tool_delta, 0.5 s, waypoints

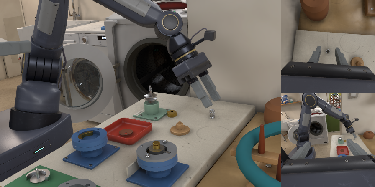R -263 94 604, 45 15 88, 89 3 -46, 110. L 159 317 833, 43 85 -30, -57 1 -82, 42. Camera 368, -3 32 95, 100 8 0

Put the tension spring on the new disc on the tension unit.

R500500500 L486501525
